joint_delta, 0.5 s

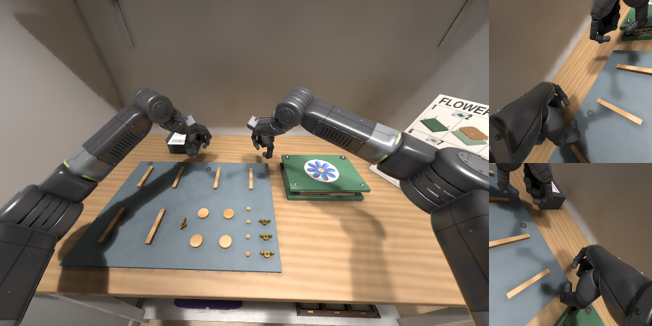R joints 103 26 -80 81 73 -70 29, 639 -59 89, -2 -1 -100, 89 46 -3, 17, tips 17 24 107, 17 69 108, 6 44 74, -10 40 66, -21 39 60. L joints 88 33 -54 80 67 -80 9, 648 157 89, -2 1 -100, -86 51 2, 17, tips 17 -25 106, 17 -69 108, 6 -43 75, -10 -40 66, -21 -39 60. Torso joints 168. Base. Head 0 30. Camera 181 0 435, 76 0 -65, 0 -100 0

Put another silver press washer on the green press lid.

R517366469497423472687500t500500500i500500500m500500500r500500500l500500500 L454642563510583510363500t500499501i500500500m500500500r500500500l500500500 T501 B500500500
